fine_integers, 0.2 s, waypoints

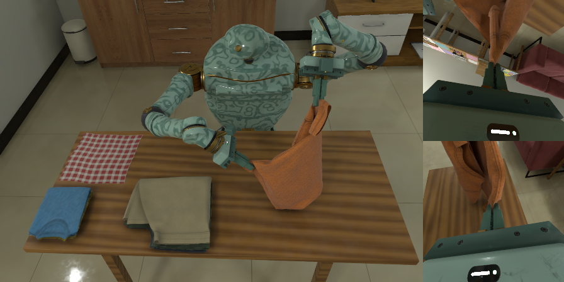R 659 -3 1009, 13 79 -60, 99 -5 15, 2. L 603 186 1211, 71 -8 -70, -4 99 -16, 3. Base. Camera 1371 -23 1827, -70 -9 -70, -6 100 -7
65919,-256,100907,-16919,-17404,-9957,238,60350,18552,121143,-1293,23446,-1696,288,0,0,0

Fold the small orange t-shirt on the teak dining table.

64984,-1316,101907,-16948,-17491,-9915,0,59726,18913,120743,742,23731,-1109,58,1,70,-1
